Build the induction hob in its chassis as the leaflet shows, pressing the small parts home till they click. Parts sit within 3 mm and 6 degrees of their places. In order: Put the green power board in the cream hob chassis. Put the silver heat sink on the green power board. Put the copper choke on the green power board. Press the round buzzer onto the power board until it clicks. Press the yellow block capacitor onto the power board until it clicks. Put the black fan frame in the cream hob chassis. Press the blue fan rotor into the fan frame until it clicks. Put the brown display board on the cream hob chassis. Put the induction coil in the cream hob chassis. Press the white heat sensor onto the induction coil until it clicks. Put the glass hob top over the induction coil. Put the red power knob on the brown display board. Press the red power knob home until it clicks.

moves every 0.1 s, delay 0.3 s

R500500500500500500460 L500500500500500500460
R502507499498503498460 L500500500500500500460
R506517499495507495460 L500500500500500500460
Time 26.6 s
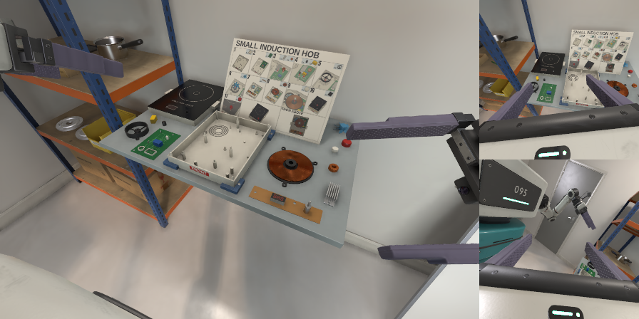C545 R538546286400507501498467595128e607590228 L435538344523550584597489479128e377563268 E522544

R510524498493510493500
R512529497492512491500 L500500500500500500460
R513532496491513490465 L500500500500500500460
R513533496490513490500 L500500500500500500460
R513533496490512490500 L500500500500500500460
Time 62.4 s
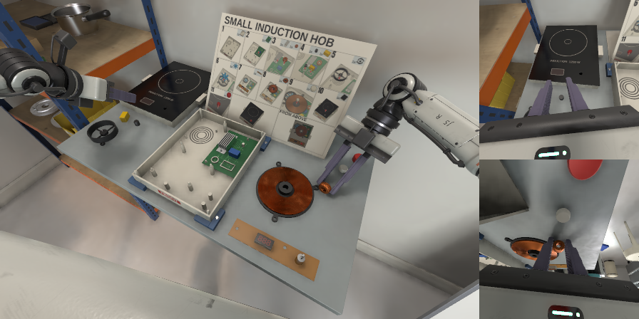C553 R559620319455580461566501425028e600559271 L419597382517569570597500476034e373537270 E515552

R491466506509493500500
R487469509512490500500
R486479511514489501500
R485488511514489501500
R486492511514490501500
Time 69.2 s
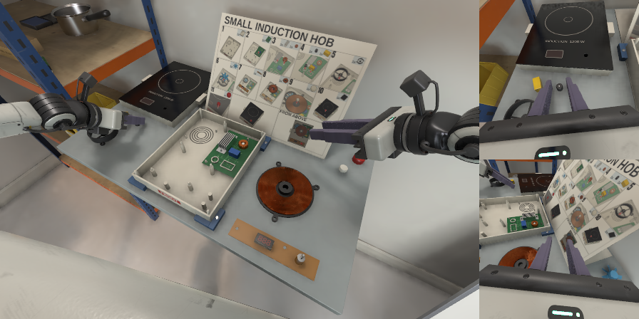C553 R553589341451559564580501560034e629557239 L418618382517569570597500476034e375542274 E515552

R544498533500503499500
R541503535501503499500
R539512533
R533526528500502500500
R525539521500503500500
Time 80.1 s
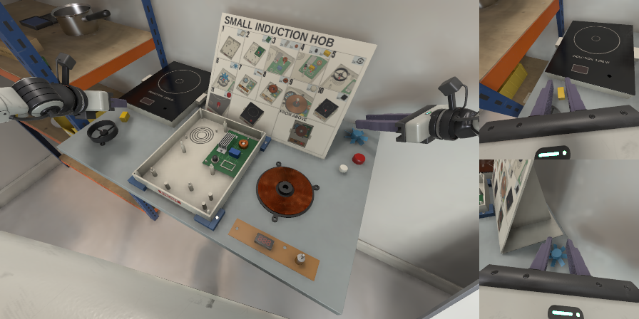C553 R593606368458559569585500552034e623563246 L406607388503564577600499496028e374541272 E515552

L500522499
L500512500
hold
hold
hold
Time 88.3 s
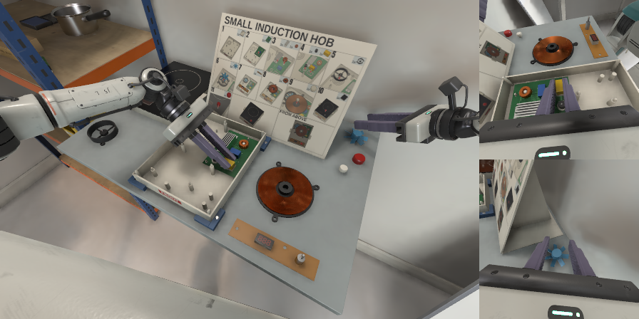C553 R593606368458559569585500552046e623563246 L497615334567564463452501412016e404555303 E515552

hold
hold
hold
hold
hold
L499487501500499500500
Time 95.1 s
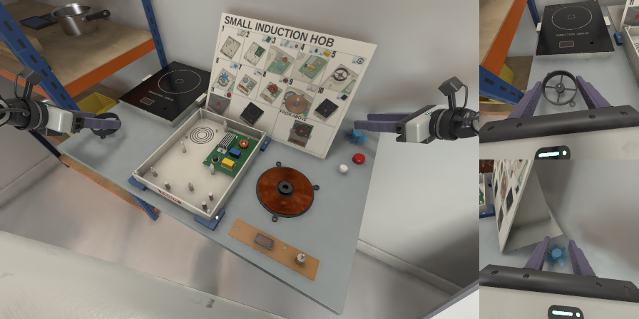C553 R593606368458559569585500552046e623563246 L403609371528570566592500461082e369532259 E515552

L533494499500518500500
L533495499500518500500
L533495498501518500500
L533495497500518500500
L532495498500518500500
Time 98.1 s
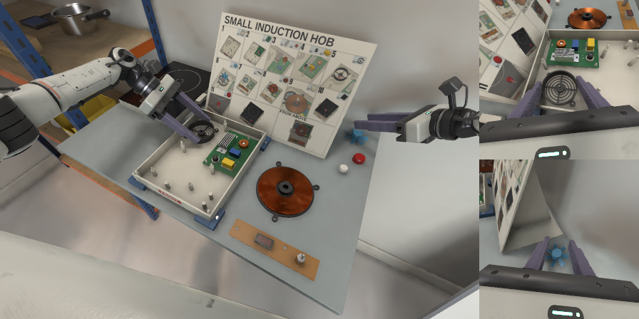C553 R593606368458559569585500552046e623563246 L475616367570570483477500403082e410555306 E515552

hold
L500501500500500500514
hold
hold
hold
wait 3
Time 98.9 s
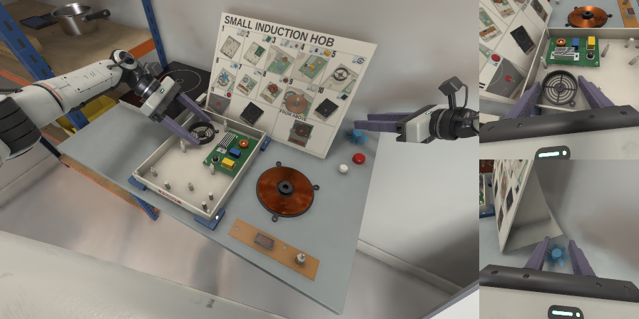C553 R593606368458559569585500552046e623563246 L475617367570570483477500403096e411556306 E515552

L500500500
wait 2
R500511500 L499490500
R500522500 L497479499
R499524500 L492469496
R500520500 L486463493
R500512500 L480463490
L476464489
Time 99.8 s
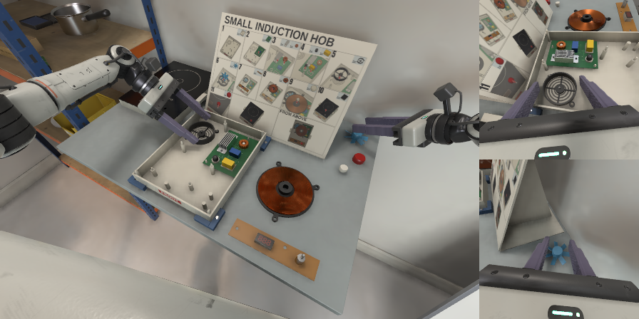C553 R593611368458559569585501552046e621565246 L475613366570570483477500403096e409554306 E515552

L473466487e477483487
L472469486
L475475488
L480481490
L489490494
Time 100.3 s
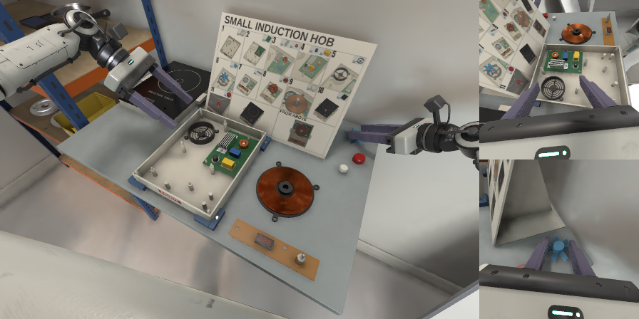C553 R593617368458559569585500552046e620568247 L463593361570570484477500403096e396545300 E515552

L497497499
hold
hold
R500500500500500500460
R500500500500500500460
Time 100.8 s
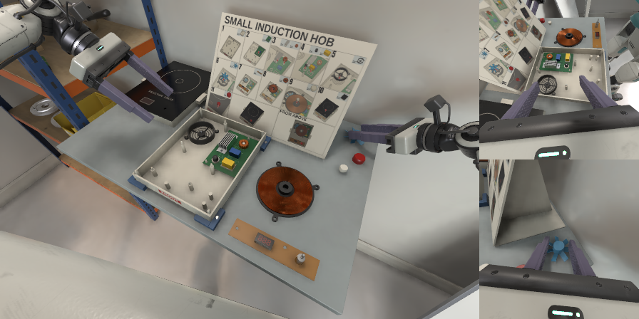C553 R593616368458559569585500552046e620567247 L454584357570570483477500403096e390542295 E515552

R500500500500500500460
hold
hold
R500500500500500500468
R500498500
R500487499
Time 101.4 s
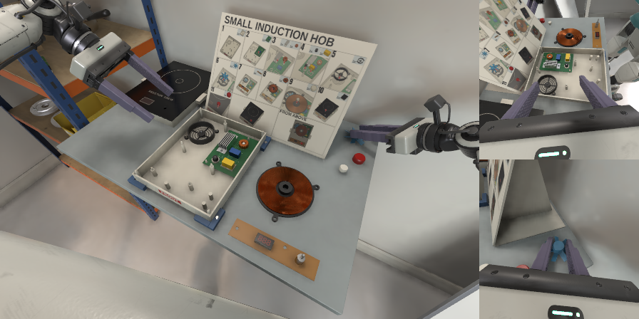C553 R593616368458559569585500552027e620567247 L454584357570570483477500403096e390542295 E515552

R498475495
R491467484
R484466472
R479475462500499500500
R475486456
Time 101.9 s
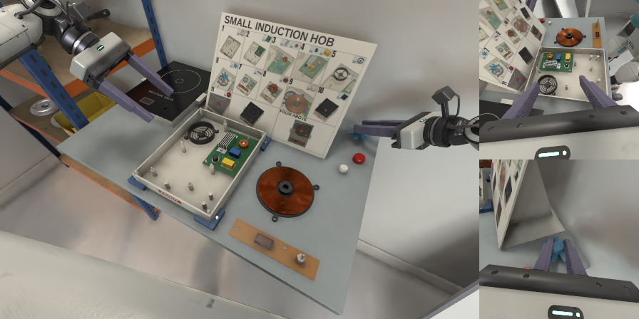C553 R592609366458559569586500552026e622565245 L454584357570570483477500403096e390542295 E515552

R470495455e514488467
R466499458e510489474
R459501467500498501500
R452502477499497501500
R447501491499496500500 L500500500
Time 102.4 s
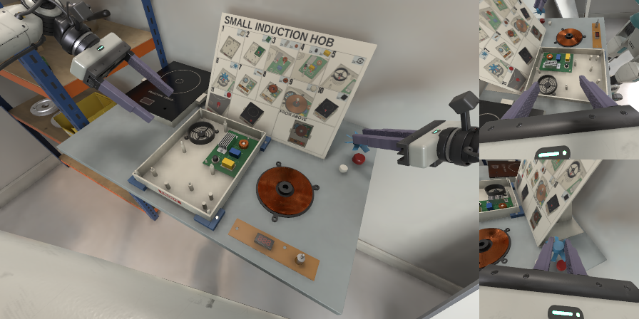C553 R579599344459559569586499552026e633557228 L454585357570569483477500403096e390542295 E515552

R446501502500496500500
R447501511500496500500
R448501517500496500500
R449501520500496501500e473515540
R449501521500496501500e470511540
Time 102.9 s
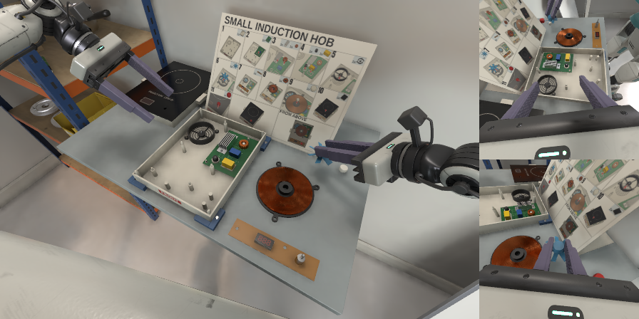C553 R551600337454559567582500557026e630561231 L454585357570570483477500403096e390542295 E515552

R450500521500497500500e467510538
R450501520500497500500e465508536
R450500520501496500500
R450501520500496500500
R450501521500496500500
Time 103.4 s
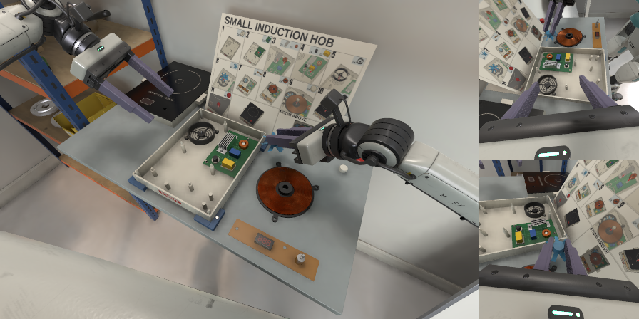C553 R523601348449559563578501563026e614570253 L454585357570570483477500403096e390542295 E515552

R450501520501496500500
R450501520501497500500
R451503520500497500500
R452508520500496500500
R456513519501497500500
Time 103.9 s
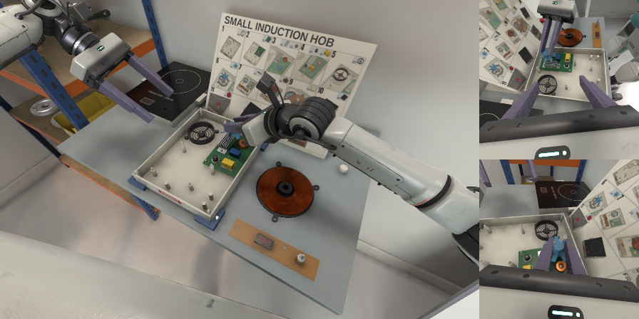C553 R494601359444559559573500569026e591571271 L454585357570570483477500403096e390542295 E515552

R471518513501498501500
R487519506
R497513502
hold
hold
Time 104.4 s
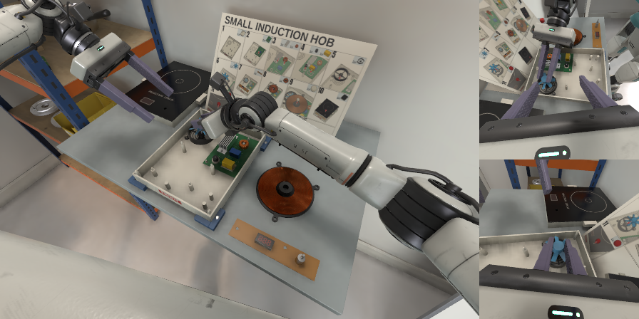C553 R472608368441559555569500573026e567569279 L455585357570570483477500403096e390542295 E515552

hold
R501504501500500499500
R501507501
R500509501
R500509500
R500505500
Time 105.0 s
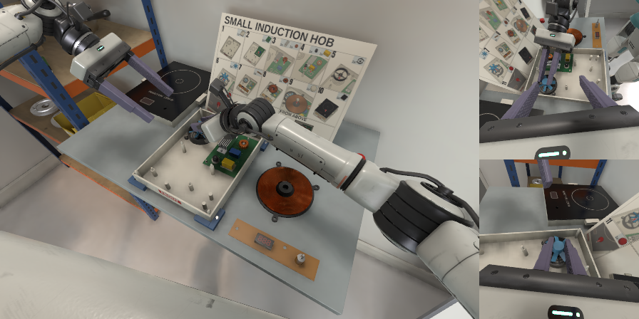C553 R472611369441559555569500573026e565570278 L454585357570570483477500403096e390542295 E515552

hold
hold
R501511499499500499500
R502518498
R503525497498500497500
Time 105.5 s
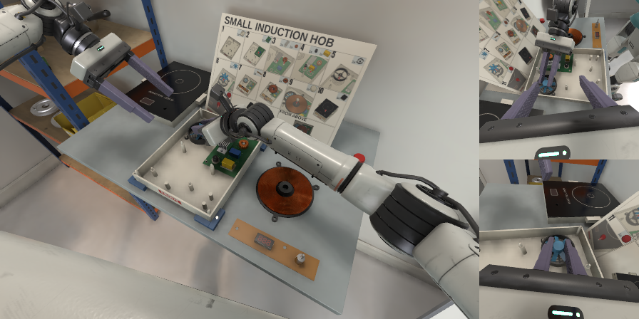C553 R472613369441559556569500573026e564571278 L454585357570570483477500403096e390542295 E515552

R504531496496500496500
R504532496
R504530496
R503522497495500496500
R502513498
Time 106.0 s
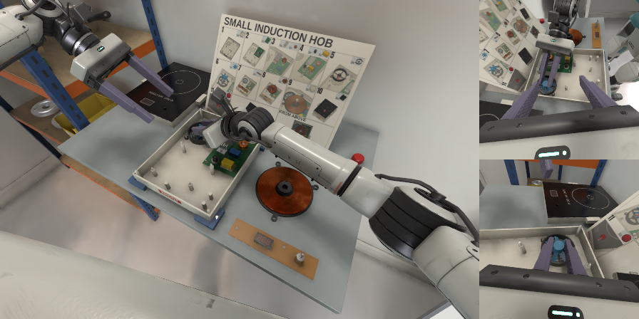C553 R471614370440556557569499573027e564572278 L454584357570570483477500403096e390542296 E515552

R501505499496500497500
R500497500497500499500
R500496500
hold
hold
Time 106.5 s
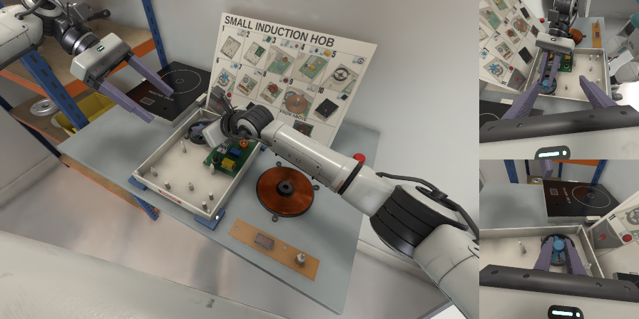C553 R472614369441558556569499573026e564571277 L454585357570570483477500403096e390542295 E515552

hold
R500502500
R500504500
hold
hold
R500501500
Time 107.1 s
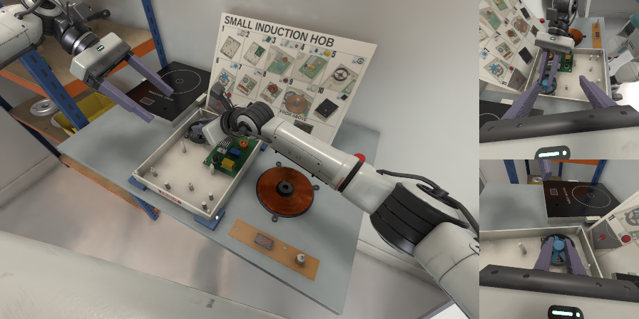C553 R472614369441559555569500573026e564571278 L454584357570570483477500403096e390542295 E515552

hold
R500501500500500500510
R500501500500500500507
hold
hold
R500501500
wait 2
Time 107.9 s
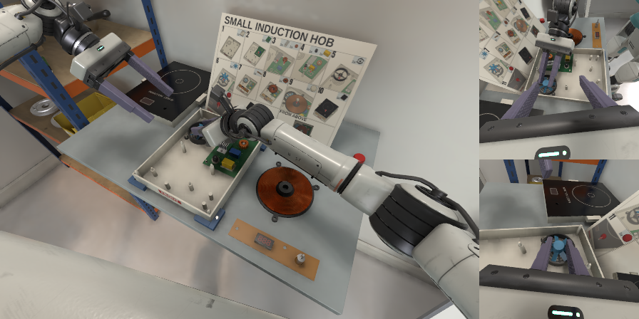C553 R472614369441559556569500573036e564571278 L454585357570570483477500403096e390542295 E515552

hold
R501487499
R503475495
R511477479500498499500e528494500
R519485463499496498500e541500493
R524493454498495498500
R525498450498495498500
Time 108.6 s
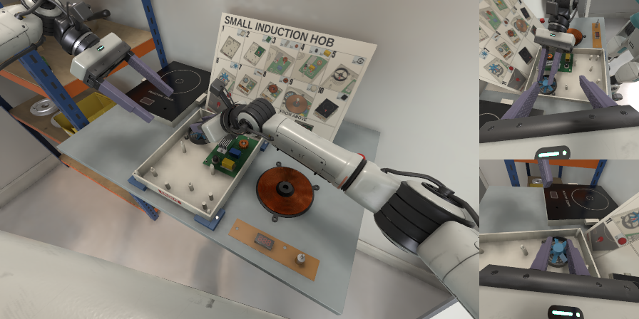C553 R472609368441559556569500573033e566570278 L454585357570570483477500403096e390542295 E515552

R525501449498495498500
R525501450498495498500
R525501450498495498500
R525500450498494498500
R525500450498494498500
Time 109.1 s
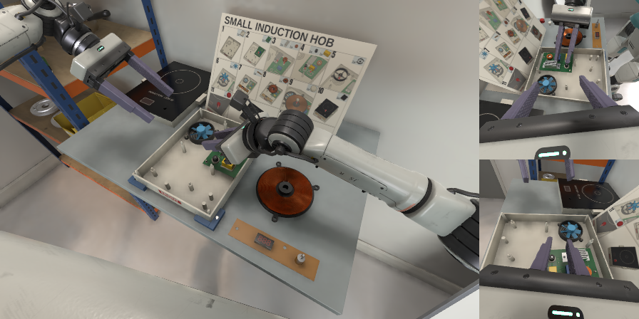C553 R485605343440562550563499578033e590572271 L454585357570569483477500403096e390542295 E515552

R525501450497495498500e534494474
R525501449497495498500e533492472
R525501449498495498500e532491469
R525501449498494498500
R524502451498494498500
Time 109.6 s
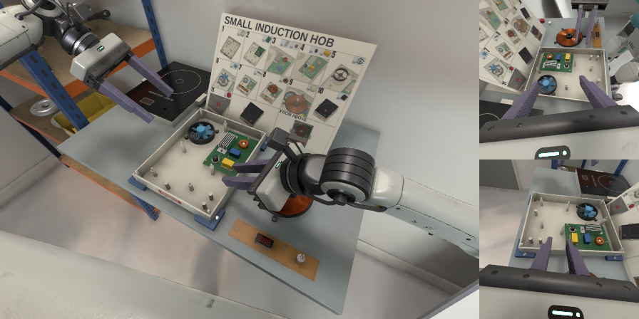C553 R500604316438566543556499583033e609572257 L454585357570569483477500403096e390542295 E515552

R520507459498496498500
R515512470498497499500
R508510484
hold
R500501499
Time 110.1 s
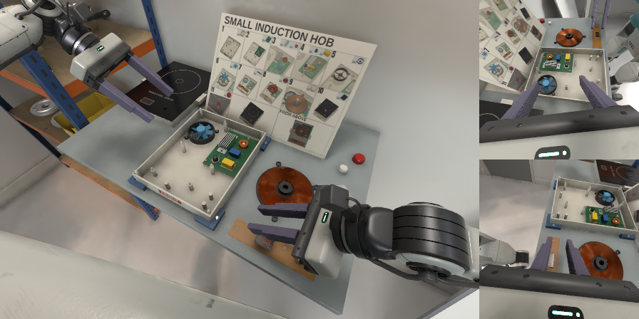C553 R513605290437569535548499588033e625567238 L454585357570569483477500403096e390542295 E515552

hold
R500502500500500500505 L500500500500500500460
R501512501 L500500500500500500460
R501522501 L500500500500500500460
R500524500
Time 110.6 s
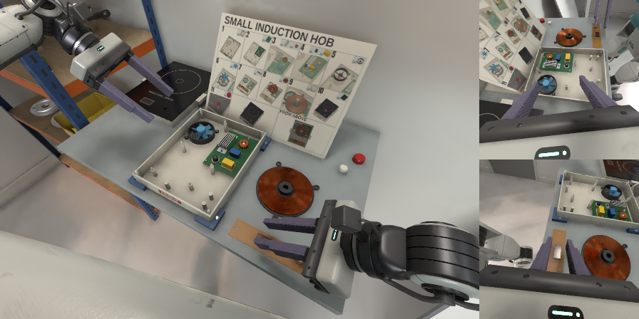C553 R515608286436569534547500588033e627566234 L454585357570570483477500403096e390542295 E515552

R500520500
R500512500 L500500500500500500475
hold
hold
hold
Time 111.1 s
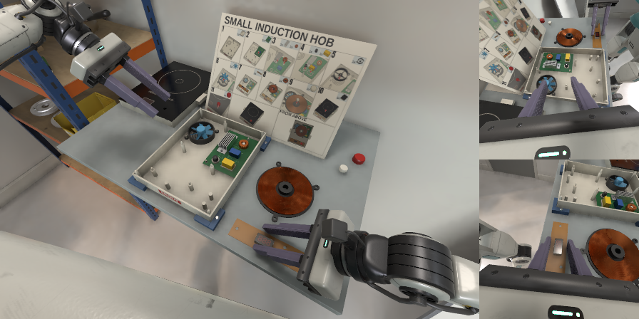C553 R515618286436569534547500588038e626570231 L454585357570570483477500403056e390542295 E515552

hold
hold
R500500500500500500462
hold
hold
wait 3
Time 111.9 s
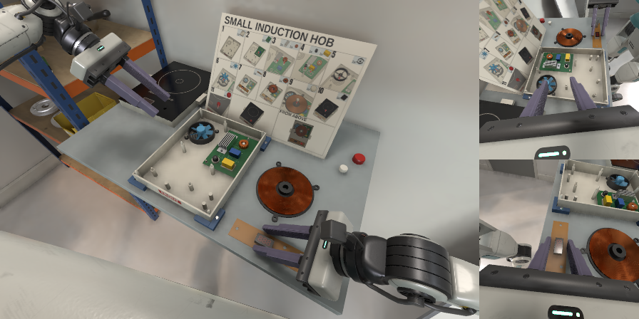C553 R515619286436569534547500588038e626570231 L454585357570570483477500403052e390542295 E515552

R500494501
R499483504e501492510
R492472508e497492520
R481465513e488497533
R471468518e477502544
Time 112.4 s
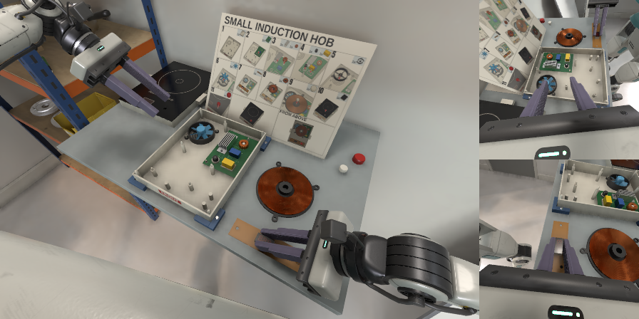C553 R515618286436569534547500588019e626570231 L454585357570570483477500403052e390542295 E515552

R463478522e467506548
R458487525e461507546
R457493527
R457497527
R457498528
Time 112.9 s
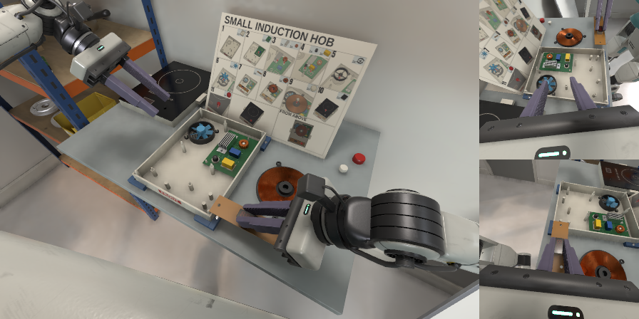C553 R503602294437570533547500588019e617569250 L454584357570570483477500403052e390542295 E515552

R457499529501501500500
R457500529
R457503528
R459508527
R468514521
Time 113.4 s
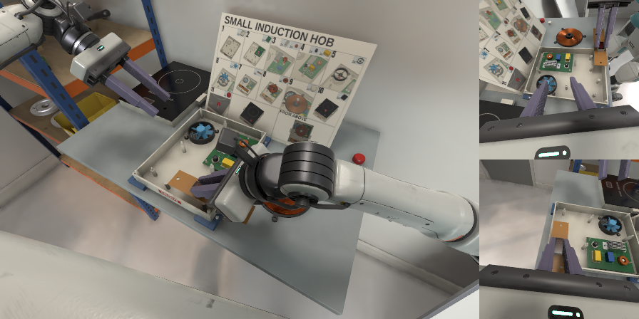C553 R478600309437570534547500588019e592571270 L454585357570570483477500403052e390542295 E515552

R483519512
R494516506
R499509502
hold
hold
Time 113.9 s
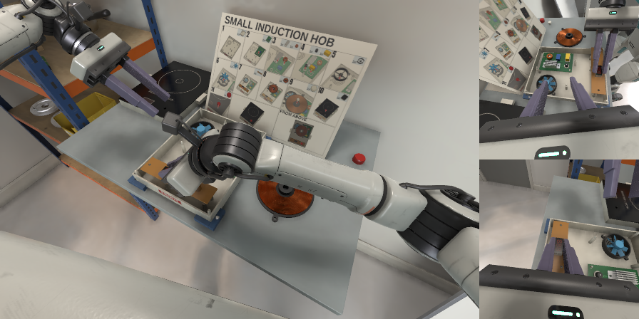C553 R460605321437570534547500588019e573572276 L455585357570570483477500403052e390542295 E515552

hold
R500503500
R500506500500501500500
R500508500
R500509500
hold
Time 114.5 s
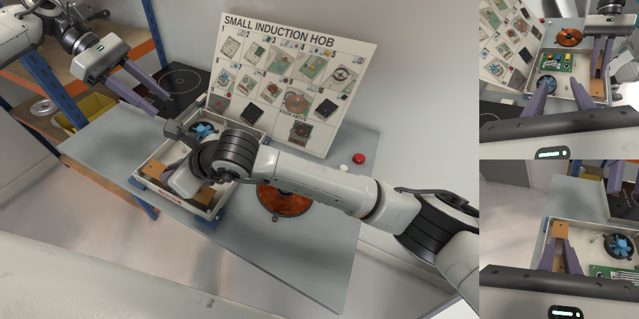C553 R459608322437570534547500588019e572573275 L454585357570570483477500403052e390542295 E515552

R501502500
hold
hold
R500501500500500500513
hold
hold
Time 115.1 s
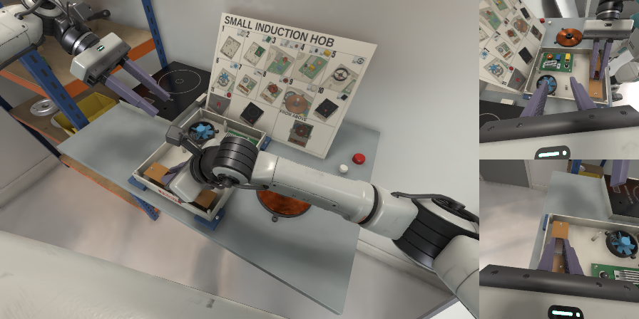C553 R459611322437569535548500588019e572575274 L454585357570570483477500403052e390542295 E515552

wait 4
R500500500
hold
hold
R501488500
R505476501 L502501499500501500500
R522477503500501500500e520487503 L513504493500505500500
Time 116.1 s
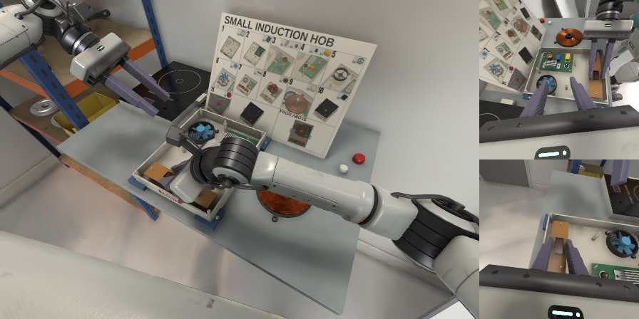C553 R459611322437569535548500588032e572575274 L454585357570570483477500403052e390542295 E515552

R539483505500502500500 L526508486500510501500
R549490506500503501500 L537510481501513501500
R552495506500504501500 L542511478501515501500
R552498505500504501500 L543512477501516501500
R552499506501503501500 L542512477501516501500
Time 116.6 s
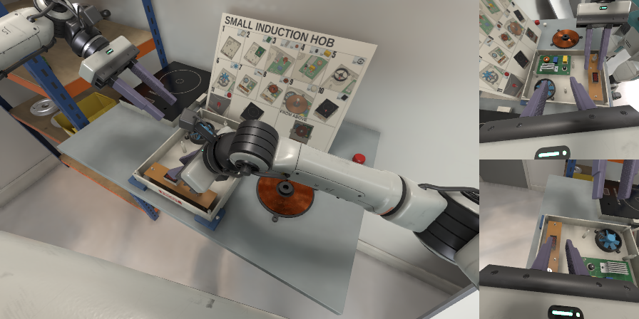C553 R469602323438569536550500587032e581570275 L460586354568570478469500405052e392543297 E515552

R553499506501503501500 L542511478500516500500
R553498506500503500500 L542511478500516500500
R553498506500503500500 L542512478501516501500e533504516
R552498506500504501500 L541512478501515501500e534502515
R553499506500504501500 L541512479501515500500
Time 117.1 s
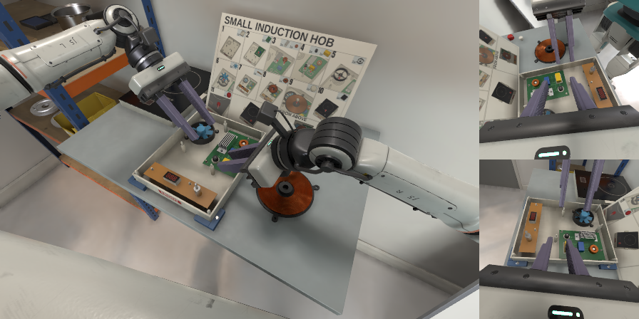C553 R498601326439567541556500583032e604569263 L484593341557571459442500419052e405547305 E515552

R552499506501503500500e527486472 L542512479501516500500
R553498507501503500500 L542512479501516501500
R553498506500504501500 L541512479501516501500
R553499506500504501500 L541512479501515501500
R553498506501503500500 L540511479501515500500
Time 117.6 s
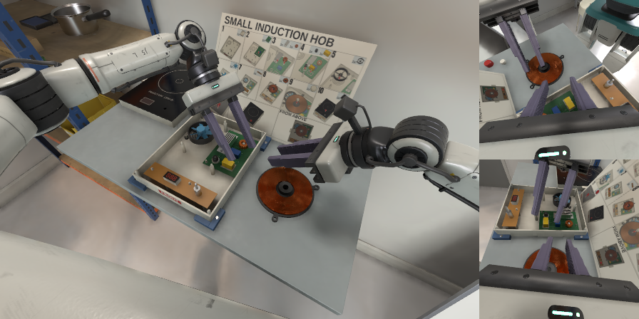C553 R528599330441566546561500579032e622563248 L508600329541573445420501440052e426549314 E515552

R553498506501503500500 L534510482501513500500
R551499506500504501500 L527508487501510500500
R545499505500503501500 L515504493501506500500
R536499504500502500500 L505501498
R520499503
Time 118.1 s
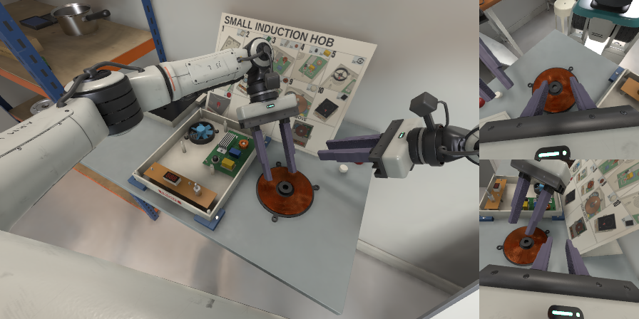C553 R557598333443565550566499575032e631557233 L529606318523574436406500466052e455551315 E515552

R506500501500501500500
hold
hold
R499500500500500500508 L500511500
L500523500
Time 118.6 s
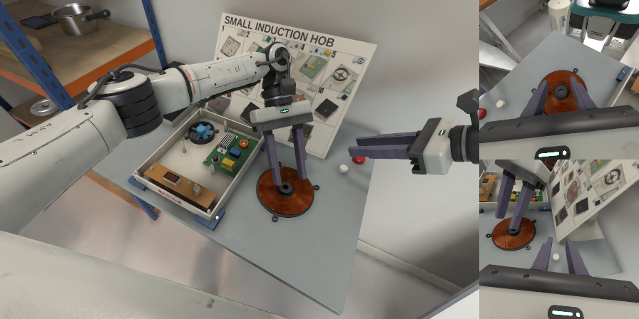C553 R573598335444564552569500573032e633556228 L533607316519574436404500471052e461551314 E515552

L500525499
L499520500
R500500500 L499512500
hold
hold
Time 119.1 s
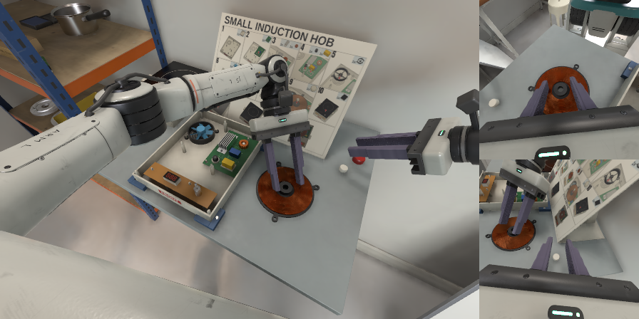C553 R573598335444564553569500572033e633556228 L533614316519574436404500471052e462554313 E515552

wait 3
L500500500500500500460
L500500500500500500460
L500500500500500500460
hold
L500500500500500500460
L500500500500500500490
